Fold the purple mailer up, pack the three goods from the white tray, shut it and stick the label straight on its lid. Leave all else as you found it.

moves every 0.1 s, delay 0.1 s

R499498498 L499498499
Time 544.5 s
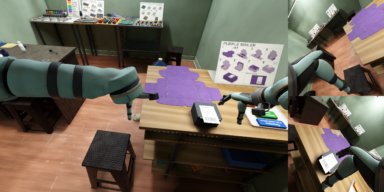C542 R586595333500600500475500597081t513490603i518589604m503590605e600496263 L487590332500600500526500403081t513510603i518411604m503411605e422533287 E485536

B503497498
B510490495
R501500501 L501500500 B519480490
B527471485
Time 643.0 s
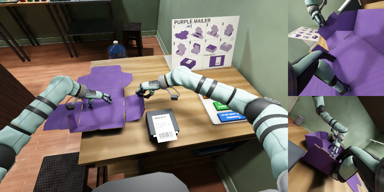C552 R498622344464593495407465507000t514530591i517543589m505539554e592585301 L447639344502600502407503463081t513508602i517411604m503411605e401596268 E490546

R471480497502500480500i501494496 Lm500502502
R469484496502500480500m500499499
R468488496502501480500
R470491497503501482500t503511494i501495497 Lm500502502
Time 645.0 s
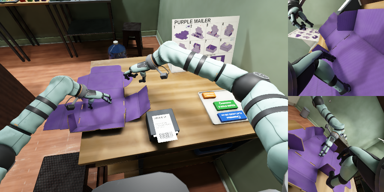C552 R488610359480598503402480501028t513512591i513567591m505536562e579571313 L447639344503600502407503463081t514508602i517411604m504410605e401596268 E490546

R467515525507499486500
R475516519505500492500
R486510510503500496500
hold
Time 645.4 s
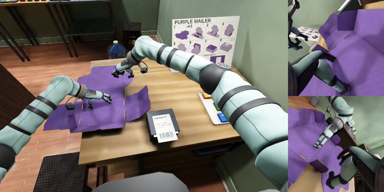C552 R476616369498599511400498498028t513511590i513567591m505536562e554566317 L447639344502600502407503463081t514507602i517411604m504410605e402596268 E490546

hold
hold
hold
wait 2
R501500500
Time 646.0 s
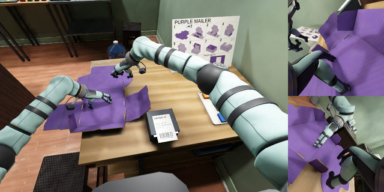C552 R476616369498599512400499498028t513511590i513567591m505536562e552566317 L447639344502600502407503463081t514507602i517411604m504410605e401596268 E490546

Lm499503501
hold
hold
hold
hold
Lm499503502
hold
hold
hold
Lm499504502
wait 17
Lm499504501
hold
hold
hold
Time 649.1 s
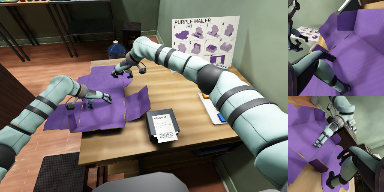C552 R476617369498599512400499498028t513511590i513567591m505536562e552566317 L447639344502600502407503463081t514507602i517411604m503410605e401596268 E490546

hold
R502499501 L501506500499499501500m499504502
R504499503500499500500 L504505501
R508500505 L509505503499498501500
R511500507500499500500 L512505505
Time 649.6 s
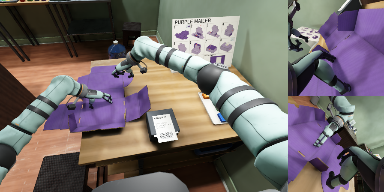C552 R477617370498599512400499497028t513511590i513567591m505536562e552566317 L449639344503600502408503462081t514507602i517411604m504415606e402596268 E490546

R514499509500498500500 L515506507498498502500t500499500m498496501
R515500509500498500500 L517506508498497502500t499502501m498491501
R516500508500499500500 L518506506t498504501m498488500
R516499506500499500500 L518506504m499485500
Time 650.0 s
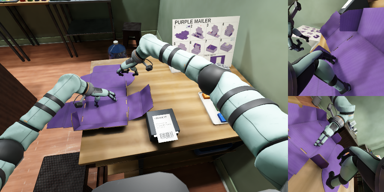C552 R483617373498599512400499495028t513511590i513567591m505536562e553567317 L455639347503600502409504459079t514507602i517411604m503422606e406596271 E490546

R516499504 L516506503m499483499
R514499502e507498501 L515506501m500483499
R510499501e504498501 L511506500m500484498
R507499501e502498500 L507505499m501487499
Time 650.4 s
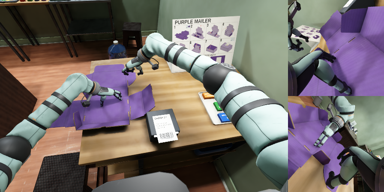C552 R489617375498599512400499494028t513511590i513567591m505536562e557567317 L461639348503600502409503459081t512512602i517411604m502410605e410597273 E490546

L503505499
L501505499t501496501m502497500
L500505499t501495502m502502501
Lt502494502m502503501
L500505498m502506502
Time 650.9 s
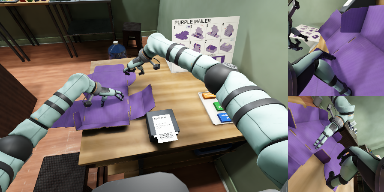C552 R490617375498599512400499494028t513511590i513567591m505536562e558566317 L461640349502600501409502459081t512514602i518410604m503400604e410596274 E490546

Lt502493502m502508502
Lt502492502m502510502
Lt502490503m502512503
Lt502489503i501501500m502514502
R500498498 Lt503487504m502515503
Lt503486504m501517503
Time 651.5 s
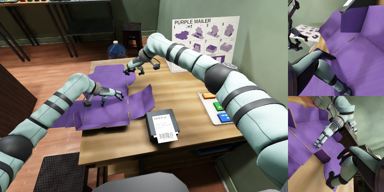C552 R489617375498599512400499494028t513511590i513567591m505536562e558566317 L461640348502600501409502459081t512514602i518411604m504402603e410596274 E490546

Lt503484505m501517503
Lt503484504m501517503
Lt503484504m500517503
Lt503484504m500517503
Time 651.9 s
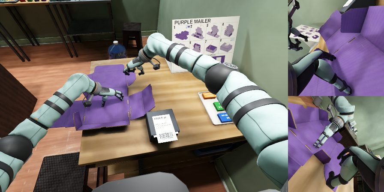C552 R489617375498599512400499494028t513511590i513567591m505536562e558566317 L461640349502600501409502459081t512511603i518411604m504406604e410596274 E490546

Rt500500501i500501502m500500501 Li499500500m500517502
Rt501496506i500506507m499501510 Lm500517502
Rt502490512i502513513m498510528 L499507499499499501500m500516502
Rt499483512i503517511m498535540 Lt503487503
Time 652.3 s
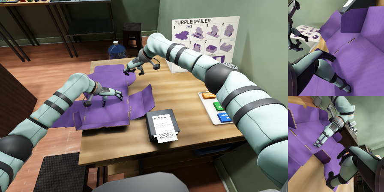C552 R489617375498599512400499494032t513509594i513571596m505536567e558566317 L461640349502600501409502459081t513508604i518411604m504411604e410596274 E490546

Rt499482507i504513506m499546534 Lt503488502
Rt501488502m500540517 Lt503489502m499513502
Rt500495500i502503499m500527503 Lt503490502m499512503
Rt500498499m500513499 Lt503491502m499511503
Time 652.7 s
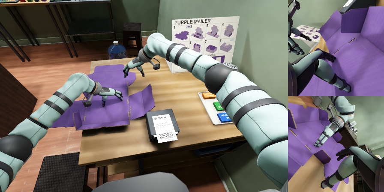C552 R489617375498599512400499494080t514491604i517587605m504580606e558566317 L461639349502600502409502459081t513507604i518411604m504413605e410596274 E490546

Rt499499500 Lt502491502
Lt502493501m499509502
Ri500501500
Lt502494501m498508502
Lm498507502
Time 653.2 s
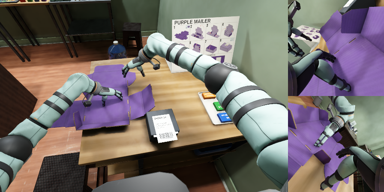C552 R489617375498599512400499494081t513490603i518590604m503589605e558566317 L461639349502600502409503459081t514507604i518411604m504414606e410596274 E490546

Lt501495501m498506502
Rt500503501i500492501m500496500
R498500498t500509501i500486501m500490500 L499508499m498505502
R497500496t500511501i500485501m500487500 Lt501496501m498504502
R497500496t500512500i500487500m500488500
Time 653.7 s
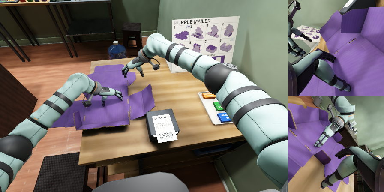C552 R489617374498599512400499494074t513495605i517579605m503583605e558566317 L461639349503600502409503459081t513507604i518411604m504414606e410596274 E490546

R497500497t500511500i500487500m500488500 Lt501497500m498503501
R497500497t500511500i500488500m500488500 Lt501499499m498502501
R496500496t500513500i500488500m500488500
R496500496t500512500i500490500m500488500 Lm498501501
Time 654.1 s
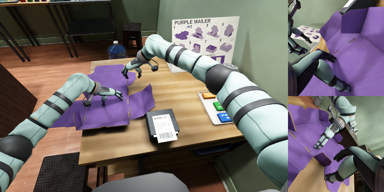C552 R487617373498599512400499494046t513508605i517564605m503569605e558567317 L461639349503600502409503459081t513507603i518411604m504414606e410596274 E490546

R497500496500499500500t500511500i500495500m500489500 Lm498500501
R497500497t500509500i500496500m500495500
R497500497t500503500m500496500 Lm498500501
R496499496t500504500m500498500 Lm497499501
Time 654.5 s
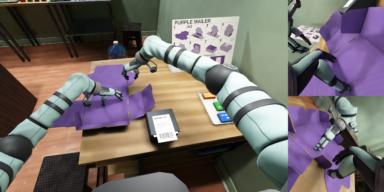C552 R486617371498599512400499493024t513520605i517557605m503558605e558567317 L461639349503600502409503459081t513507603i518411604m504413606e410596274 E490546

R496499496t500504499i500497500m500497500
R497500497t500501500i501500500m500499500 Lm497498500
R497500497t500501500 Lt502499500
R497500497i500501500 Lm497497500
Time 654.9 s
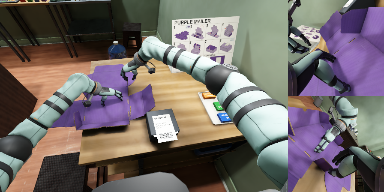C552 R484617370498599512400499494019t513523604i518555605m503555605e559567317 L461639349502600502409503459081t513507603i518411604m504413605e410596274 E490546

R497500496 L500507499m497497501
R497500496 L500503499
R497500497 L500499500m497496501
R497500496500499499500 L500496500t500501501
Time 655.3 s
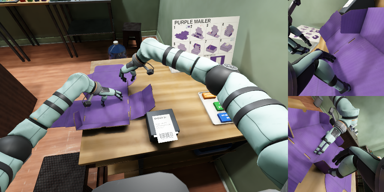C552 R483618368498599512400499493020t513523605i518556605m503556605e559567317 L461639348502600501409502459081t514507603i518411604m503412606e410596274 E490546

R497499495 L500493499t499503501m499497500
R497498494500500500500 Lt498504500m501500499
R498498494 Lm502501499
R499499496 Lm502502500
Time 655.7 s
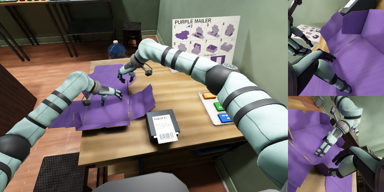C552 R481618365499599512400500493020t513523605i518556605m503556605e559567316 L461638348501600500409501459081t513510603i518411604m501409606e409595273 E490546

Lm502501500
hold
L501498500
hold
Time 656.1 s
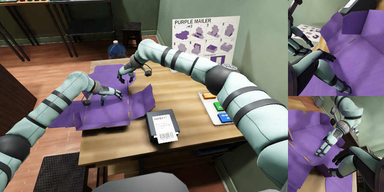C552 R481618365499599512400500493020t513523605i518556605m503556605e559567316 L461638348501600500409501458081t513511603i518411604m504410605e409595273 E490546

hold
hold
hold
hold
L500499499
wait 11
R501509499t500502500i500498500m500498500
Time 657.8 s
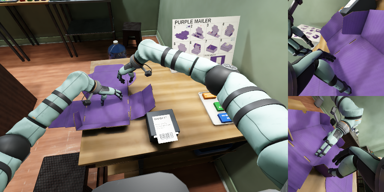C552 R481618365499599512400500493020t513523605i518556605m503556605e559567316 L461638348501600500409501458081t513511603i518411604m504410605e409595274 E490546

R501519499m500499500
R500522498t500509498i500495499m500497499
R500522499t500501500i500499500m500499500
R501521499t500507498i500496499m500497499
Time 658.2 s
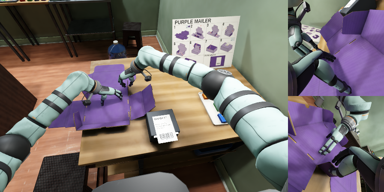C552 R481627365499599512400500493013t513527604i518552605m503554605e557571315 L461638348501600500409501458081t513511603i518411604m504410605e409595274 E490546

R501518499t500499501i500500501m500499501
R501517499t500503499i500498499m500499500
R501514498t501509497i500494498m500497499
R501507498t500498500i501500500m500499500
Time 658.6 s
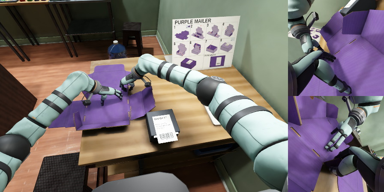C552 R481636365499599512400500493009t513529604i518551605m503552605e554576313 L461638348501600500409501458081t513511603i518411604m504410605e409595274 E490546

Ri500502501
hold
Rt499498501i500499500m500498500
Rt500502501i500496500m500495500
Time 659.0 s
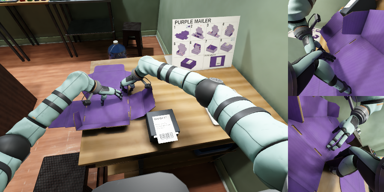C552 R481637365499599512400500493011t513528604i518551605m503551605e554577313 L461638348501600500409501458081t513511603i518411604m504410605e409595274 E490546

Rt500503500
Rt500504500i500496500m500495500
Rt500505500i500496500m500495500
Ri500495500m500495500
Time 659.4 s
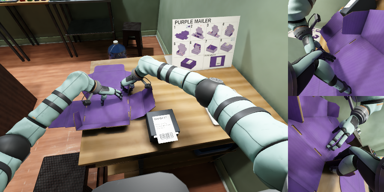C552 R481637365499599512400500493003t513531604i518547605m503546605e554577313 L461638348501600500409501458081t513511603i518411604m504410605e409595274 E490546

Rt500499500i500495500m500500499
R501499499t500506497i499497498m500498498
Rt501514494i499494496m500496497
Rt502520492i499491495m500494497
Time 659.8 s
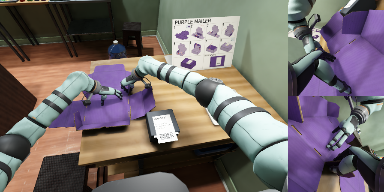C552 R481637365499599512400500493000t513531604i518544605m503545605e553577313 L461638348501600500409501458081t513511603i518411604m504410605e409595274 E490546

Rt502518493
Rt502516493m501493497
hold
hold
